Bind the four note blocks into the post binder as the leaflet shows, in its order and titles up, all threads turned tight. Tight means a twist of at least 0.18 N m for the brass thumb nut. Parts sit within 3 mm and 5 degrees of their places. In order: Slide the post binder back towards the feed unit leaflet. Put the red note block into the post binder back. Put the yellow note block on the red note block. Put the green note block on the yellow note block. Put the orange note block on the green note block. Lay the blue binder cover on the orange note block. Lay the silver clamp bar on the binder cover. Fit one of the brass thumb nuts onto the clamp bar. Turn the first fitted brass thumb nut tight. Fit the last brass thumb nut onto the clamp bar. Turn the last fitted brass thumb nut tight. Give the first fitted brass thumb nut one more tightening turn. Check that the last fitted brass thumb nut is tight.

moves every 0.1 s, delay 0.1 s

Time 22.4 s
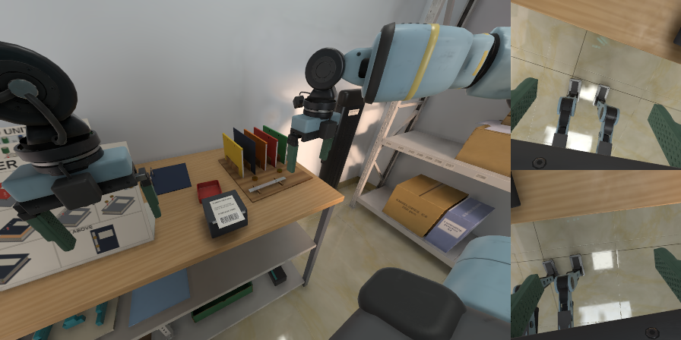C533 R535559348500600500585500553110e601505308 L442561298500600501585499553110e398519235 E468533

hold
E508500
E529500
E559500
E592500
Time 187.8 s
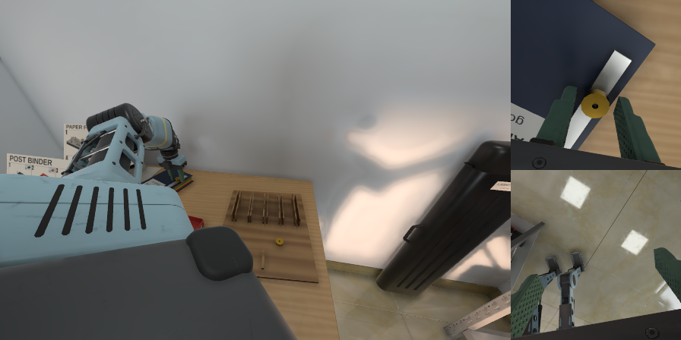C533 R627560201501600500556500417110e585501137 L407623418501600502598499480038e421536348 E556533

hold
L500499500
L500498500
L500498500
hold
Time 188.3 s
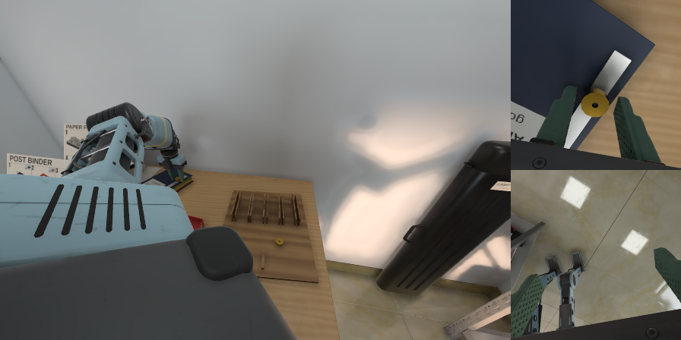C533 R627560201501600500556500417110e585501137 L407623418501600502598499479038e421535348 E556533

hold
L500500500500500500462
hold
hold
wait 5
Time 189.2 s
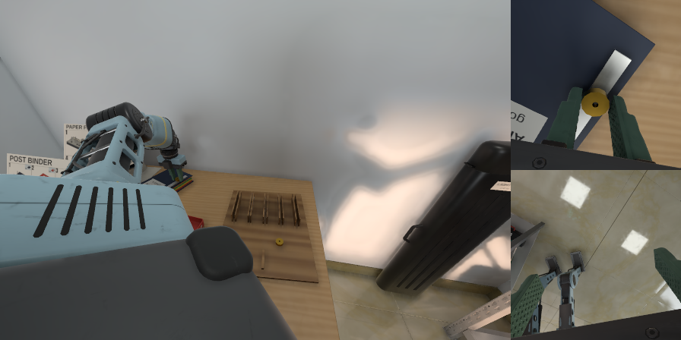C533 R627560201501600500556500417110e585501137 L407623418501600502598499479025e421535348 E556533

L501500500500503500500
L501500500500522500500
L501500500500541500500
L501500499500550500500
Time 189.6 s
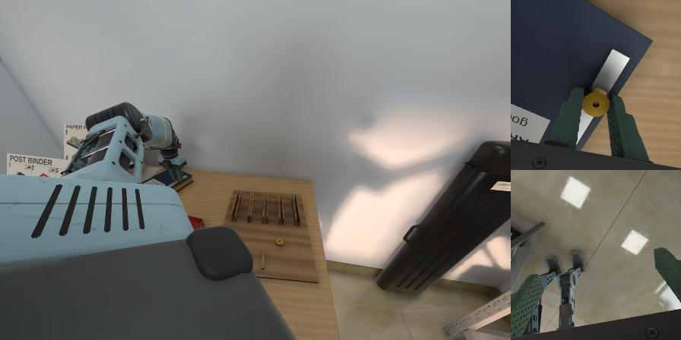C533 R627560201501600500556500417110e585501137 L407623418501600502594500466025e421535348 E556533

L501500499500552500500
L501500499500552500500
L501500500500552500500
L501500500500552500500
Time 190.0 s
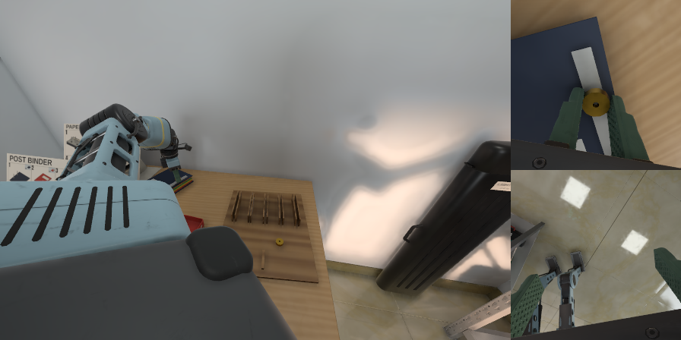C533 R627560201501600500556500417110e585501136 L407623418501600502544501410025e418537347 E556533

L501500499500553500500
L501500499500552500500
L500500499500552500500
L500499499500552500500
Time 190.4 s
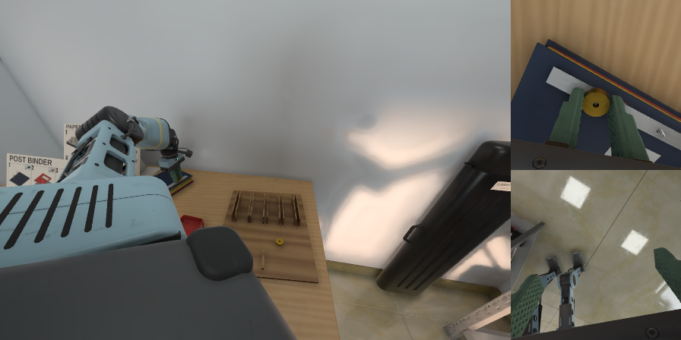C533 R627560201501600500556500417110e585501136 L407623417501600501468502405025e416538346 E556533

L500499499500552500500
L500499499500552500500
L499499500500552500500
L499499500501552500500
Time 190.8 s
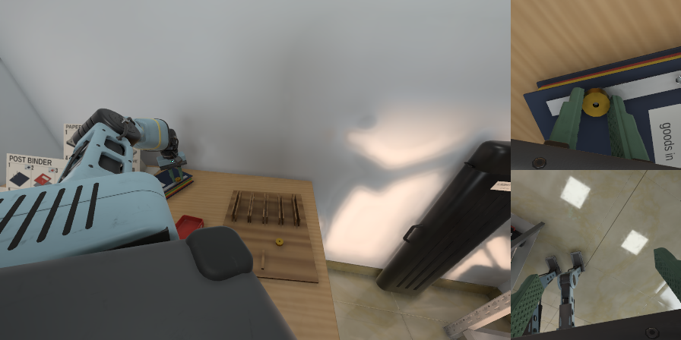C533 R627560201501600500556500417110e585501136 L407623417501600501406502465025e414540345 E556533

L499499500501552500500
L499499500500552500500
L498499500500551501500
L498499500500551501500
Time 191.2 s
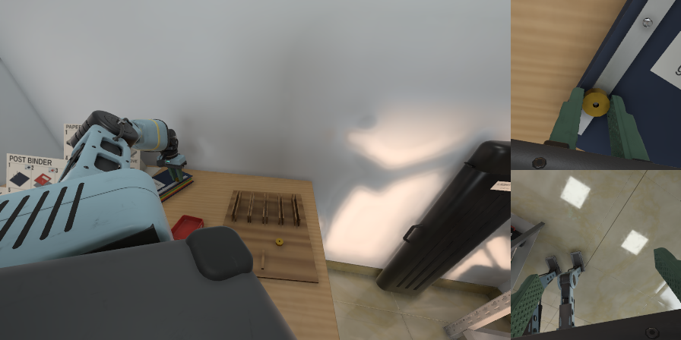C533 R627560201501600500556500417110e585501136 L407623417502600501405501532025e413540345 E556533

L498500501500552500500
L498500501500552500500
L499500501501552500500
L499500501501552501500
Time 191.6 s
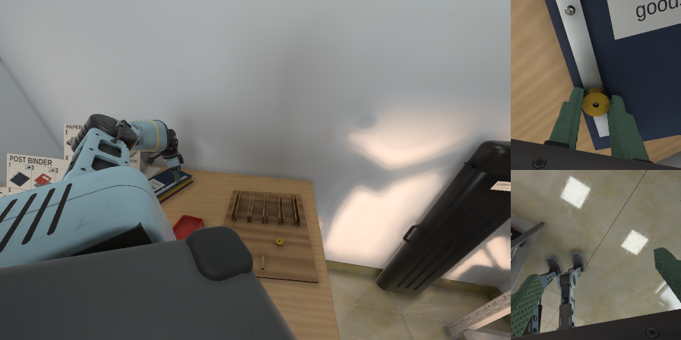C533 R627560201501600500556500417110e585501137 L407623417502600501465500594025e412542344 E556533

L499500501501551501500
L499500501501551501500
L499500501500552500500
L499500501500552500500
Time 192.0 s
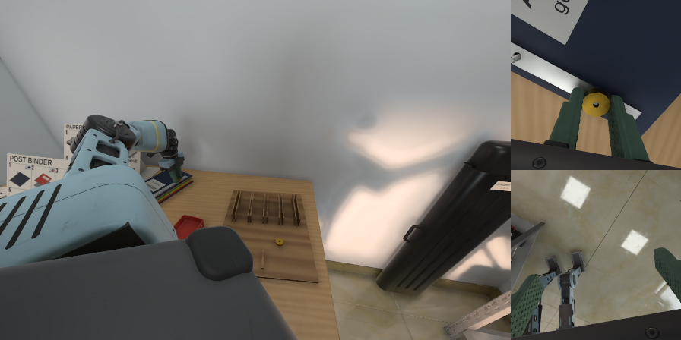C533 R627560201501600500556500417110e585501137 L407623417501600501532498595025e411542344 E556533

L499500501501552500500
L499500501501552501500
L500500502501548501500
L500500502501530500500
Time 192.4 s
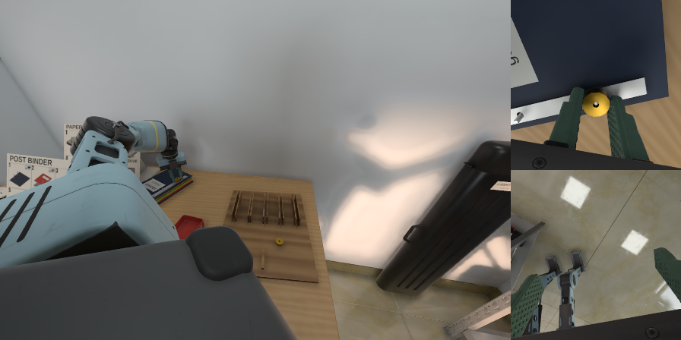C533 R627560201501600500556500417110e585501137 L407623417501600501590498544025e411543344 E556533

hold
hold
L500500501500500500500
hold
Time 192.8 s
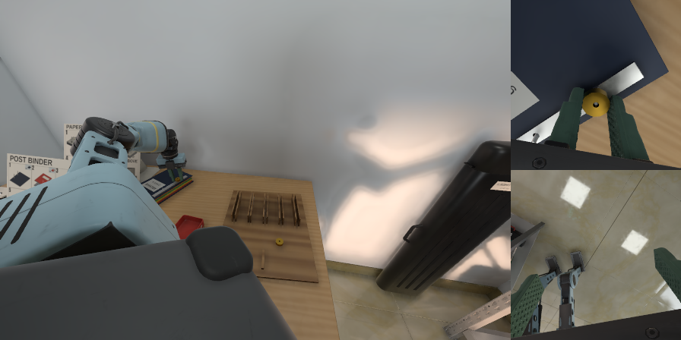C533 R627560201501600500556500417110e585501137 L407623418501600501598498519025e411543344 E556533

hold
L500500501501499500513
hold
L500500501
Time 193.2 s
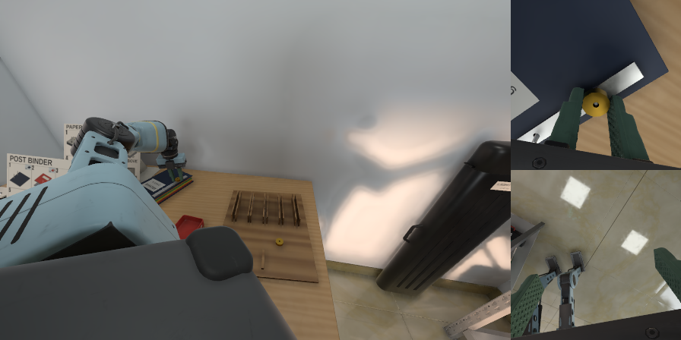C533 R627560201501600500556500417110e585501137 L407623418501600502598498519036e411543344 E556533

hold
L500500500500496500500
L500500500500478500500
L500500500500459500500
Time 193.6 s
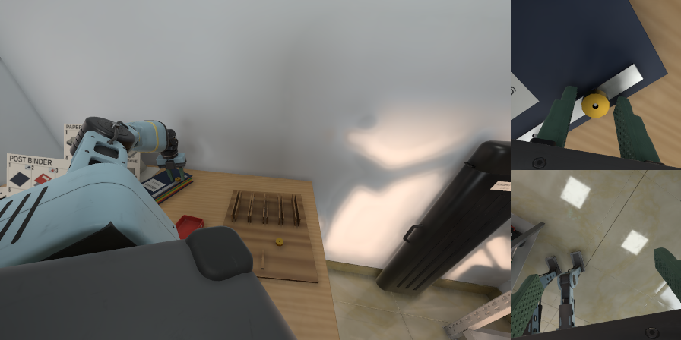C533 R627560201501600500556500417110e585501137 L407623418501600502598498521038e411543344 E556533

L500500500500450500500
L500500500500449499500
L500500500500448499500
L500500499500448500500
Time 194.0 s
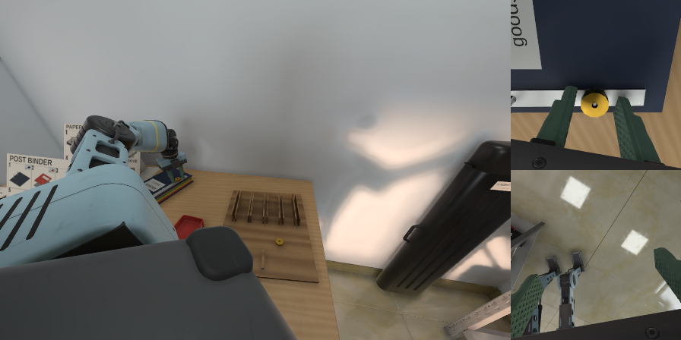C533 R627560201501600500556500417110e585501137 L407623418501600502562498578038e411542344 E556533

L500500499500448500500
L500500500500448499500
L500500500500449499500
L500500500500449500500e499501500
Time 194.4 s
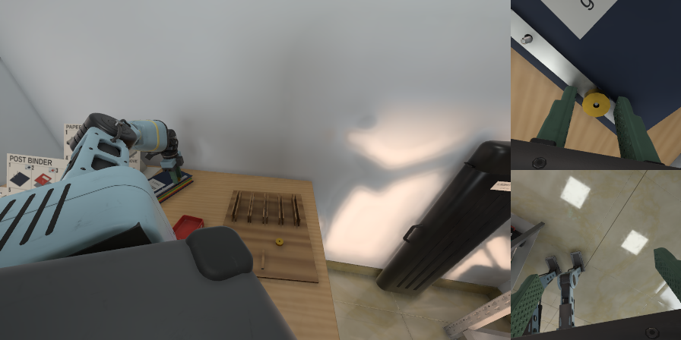C533 R627560201501600500556500417110e585501137 L406623418501600502478499598038e412541344 E556533

L501500500500448500500
L501500500500448499500
L500500500500448500500
L500500500500448500500
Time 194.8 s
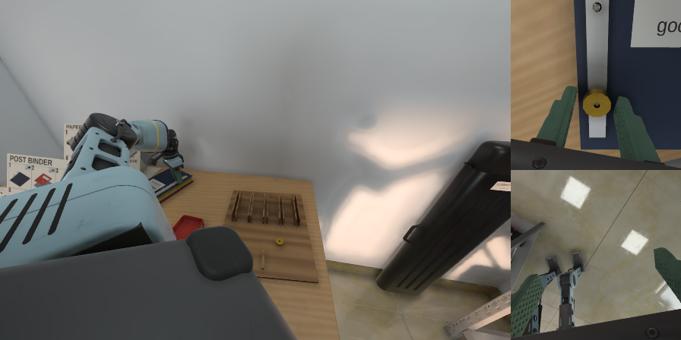C533 R627560201501600500556500417110e585501137 L407623417501600502416500554038e412541345 E556533

L500500500500449500500
L500500500500449499500
L500500500500448499500
L500500500500448500500
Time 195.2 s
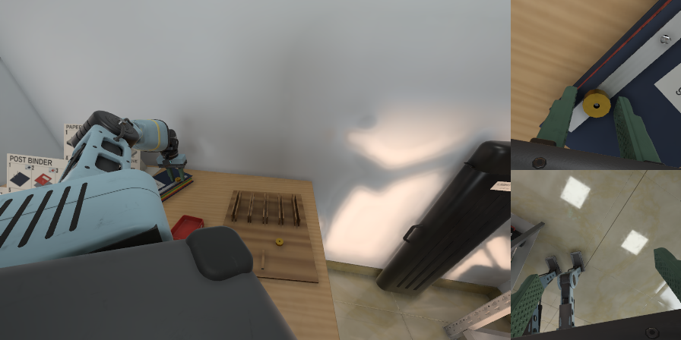C533 R627560201501600500556500417110e585501137 L407623417502600502402502479038e413540345 E556533

L500501500499448500500
L500501499499448500500
L501500499500449500500
L501499500500449500500
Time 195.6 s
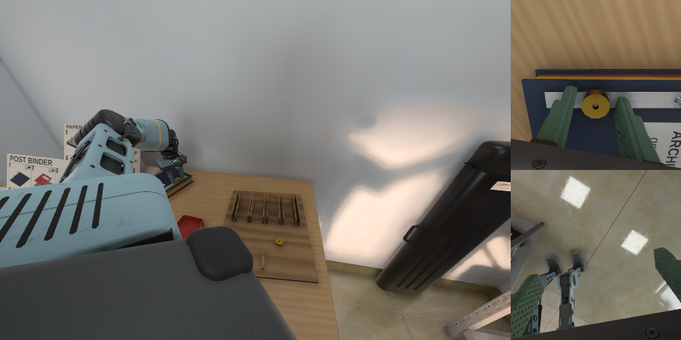C533 R627560201501600500556500417110e585501137 L407623417501600501439502421038e415539346 E556533

L500500500500448500500
L500501500500448500500
L500500500500449500500
L500500500500449499500
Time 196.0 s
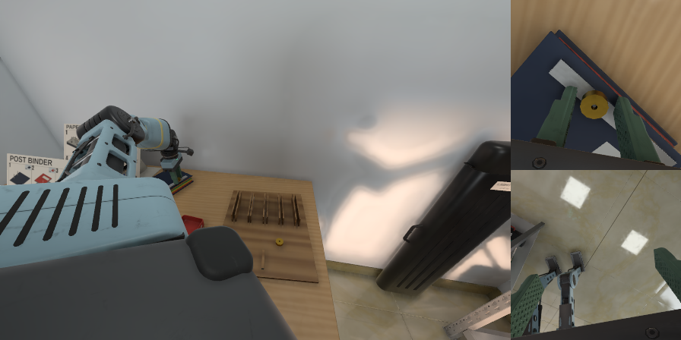C533 R627560201501600500556500417110e585501137 L407623417501600502522501402038e418537347 E556533

L500500500500448499500
L499500500500448500500e503498501
L500500500500448500500
L500501499499452500500
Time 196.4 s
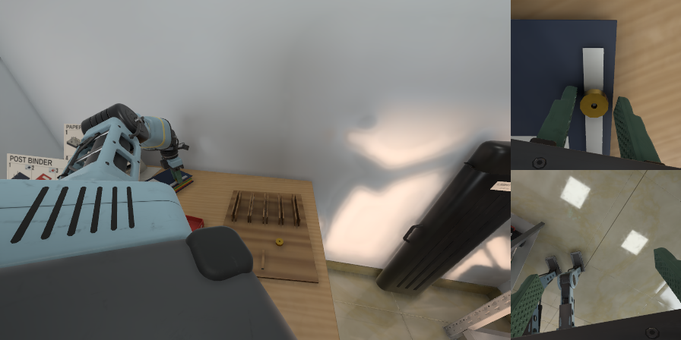C533 R627560202501600500556500417110e585501137 L407623418501600502584500446038e419536348 E556533

L500500499499470500500
L500500500
hold
hold
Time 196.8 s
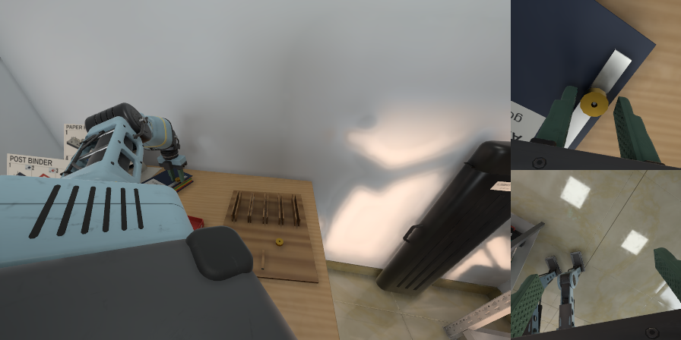C533 R627560202501600500556500417110e585501137 L407623417501600501598499480038e421536348 E556533

L500500500500500500462
hold
hold
hold
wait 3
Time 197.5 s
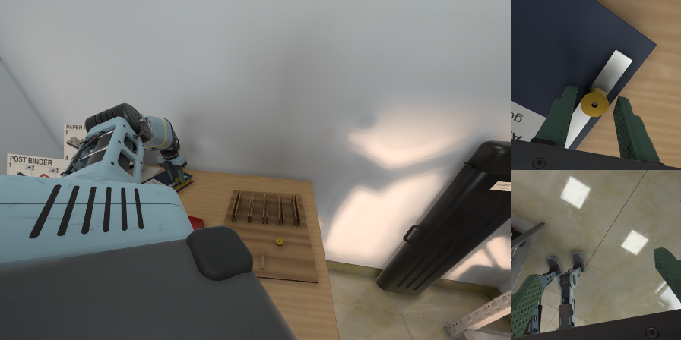C533 R627560202501600500556500417110e585501137 L407624417501600501598499480031e421536348 E556533

hold
L501500500500512500500
L501500500500534500500
L500500500500550500500
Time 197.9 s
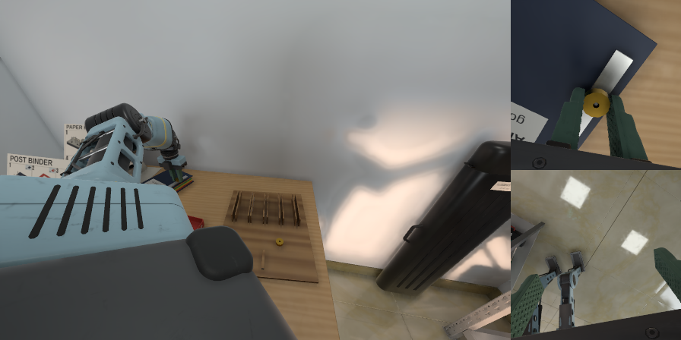C533 R627560201501600500556500417110e585501137 L407624417501600501594500466023e420536348 E556533

L500500500500555500500
L501500500500555500500
L501500500500554500500
L501500500500555500500
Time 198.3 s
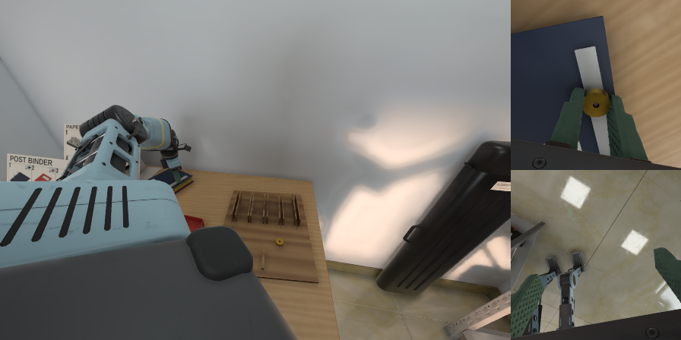C533 R627560201501600500556500417110e585501137 L407624417501600501549501413023e418537347 E556533

L501500500500555500500
L501501500500555500500
L501501500500555500500
L501501500500555500500
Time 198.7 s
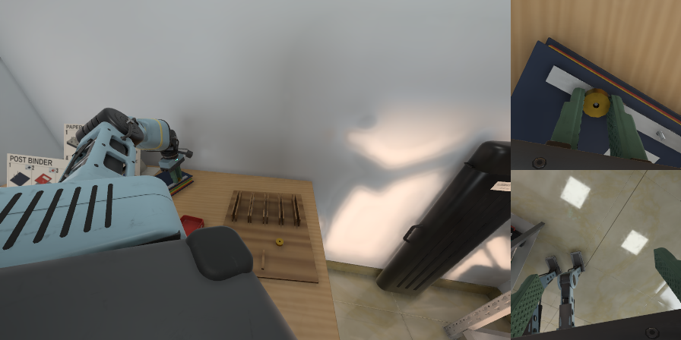C533 R627560201501600500556500417110e585501137 L407624418501600501469502405023e415539346 E556533

L501501500500555500500
L501501500500554500500
L501501499500554500500
L500501499500555500500
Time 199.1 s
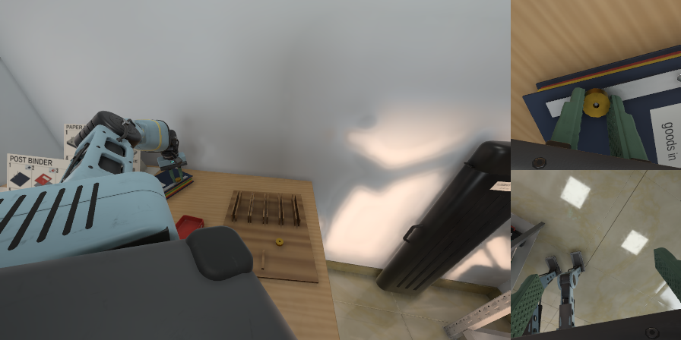C533 R627560202501600500556500417110e585501137 L407624418501600502406501467023e414541345 E556533

L500501499500555500500
L500501499500555500500
L500501499500556500500
L500501499500550500500
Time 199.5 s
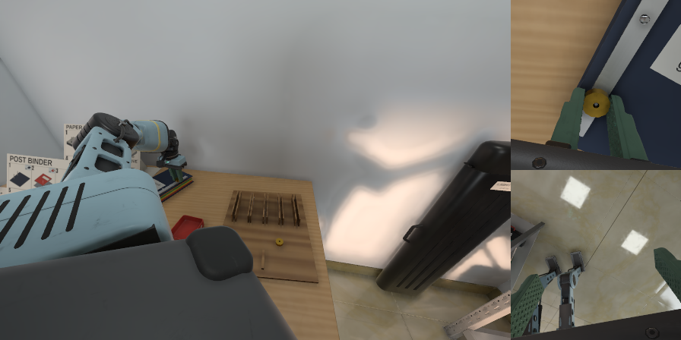C533 R627560202501600500556500417110e585501137 L407624418501600502407501538023e413541345 E556533

L500501500500538500500
L499501500500525500500
hold
hold
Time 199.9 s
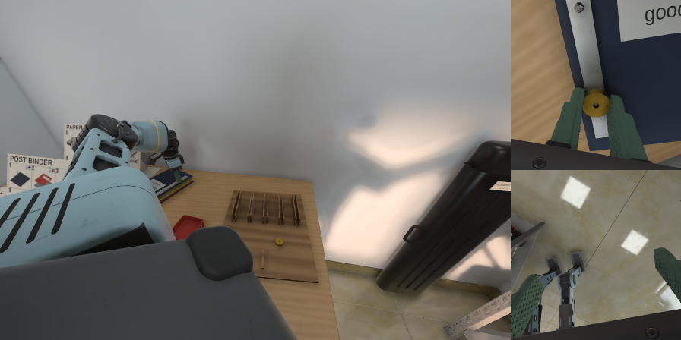C533 R627560202501600500556500417110e585501137 L407624418502600502444500583023e412542345 E556533

hold
L499501500500501501521
hold
hold
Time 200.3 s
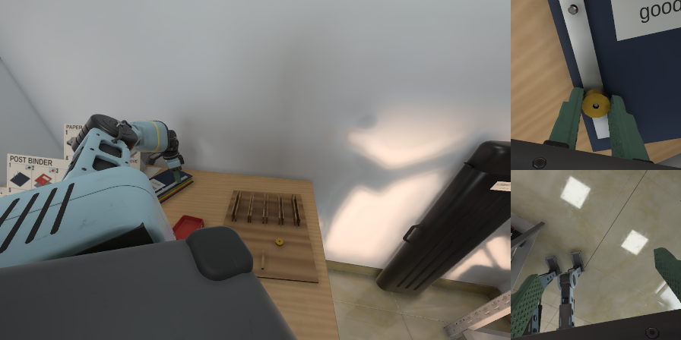C533 R627560202501600500556500417110e585501137 L407624417501600501445499583040e412542344 E556533

hold
L501490500
L501474499500500499500
L511467493501502499500
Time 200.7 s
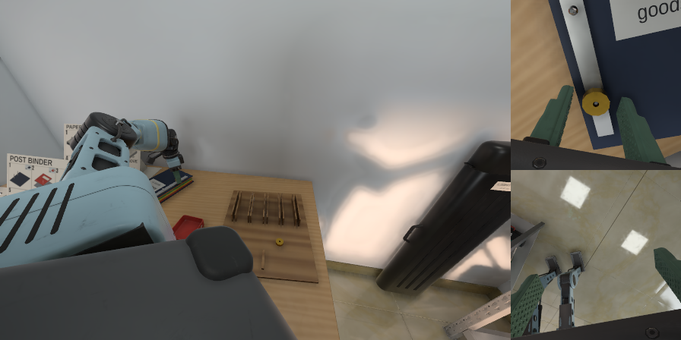C533 R627560201501600500556500417110e585501136 L407619417502600502445499584044e412538344 E556533

L526475482500506499500
L538487473499509500500
L543497469499511500500
L545502469500512500500
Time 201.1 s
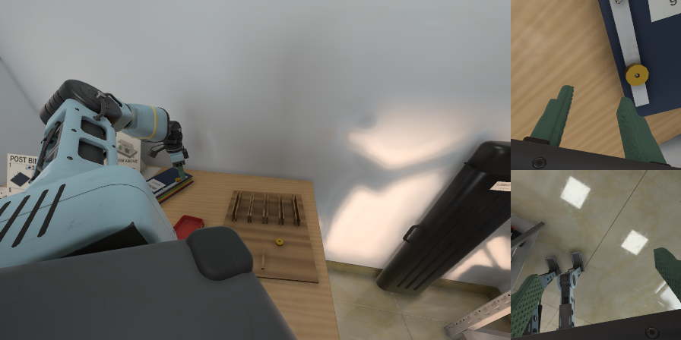C533 R627560202501600500556500417110e585501137 L419612409502600502454499589044e412524340 E556533

L546503469500512499500
L546502469499512499500
L545502469499512500500
L546503469500512500500e508489499
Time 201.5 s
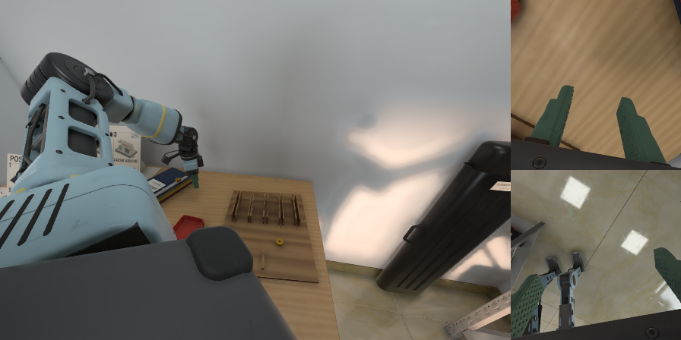C533 R627560202501600500556500417110e585501137 L442613394502600501473499596044e416512337 E556533

L546503469500512499500
L545502469500512499500
L545503469499512500500
L546503469499512500500
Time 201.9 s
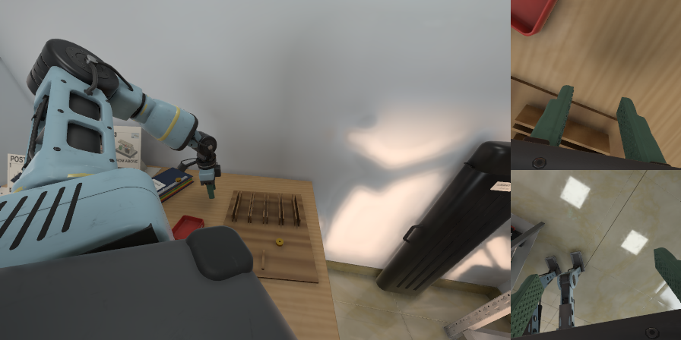C533 R627561202501600500556500417110e585502137 L460614382502600501489499599044e419509337 E556533

L545503470500512500500
L545502470500512499500
L545502469500512499500e527497508
L545502469500512500500e533496508
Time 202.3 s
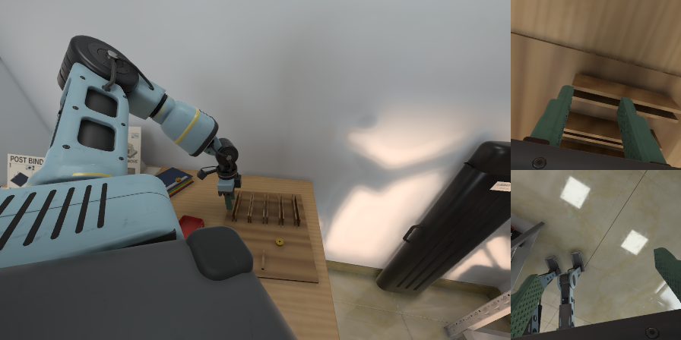C533 R627561202501600500556500417110e585501137 L480615368503600501507499600044e428508340 E556533

L545503469499512500500e537497508
L546503470499512500500e540498507
L545502470500512500500e542499505
L544503470500512500500e535507507
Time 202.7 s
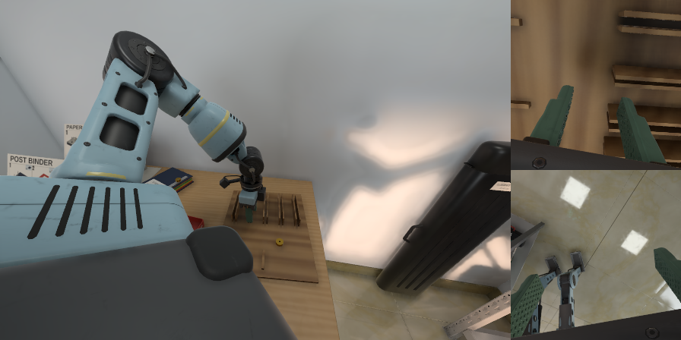C533 R627561202501600500556500417110e585501137 L503617353501600500528499596044e450506344 E556533

L544503470500512500500e529517510
L540502474500510500500e524520510
L532501480500508500500e522515506
L520501487500505500500e515509503
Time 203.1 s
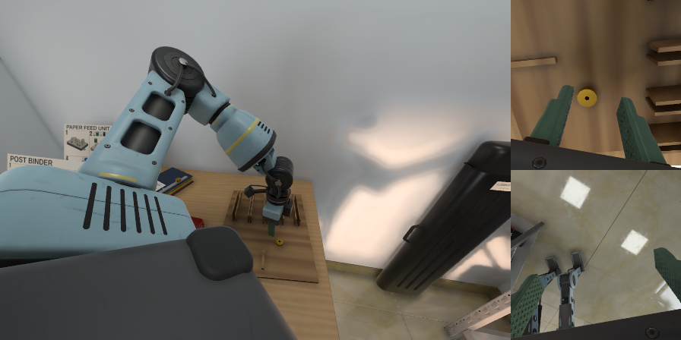C533 R627560202501600500556500417110e585501137 L520617342500600500542500591044e462513347 E556533

L508500494e505505502
hold
hold
hold
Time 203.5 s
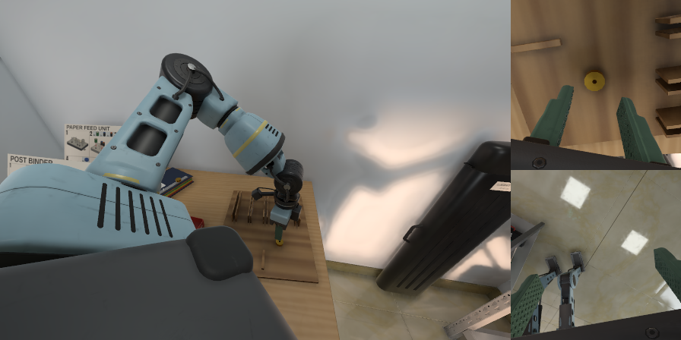C533 R627560202501600500556500417110e585502137 L522618340500600500544499590044e463514348 E556533

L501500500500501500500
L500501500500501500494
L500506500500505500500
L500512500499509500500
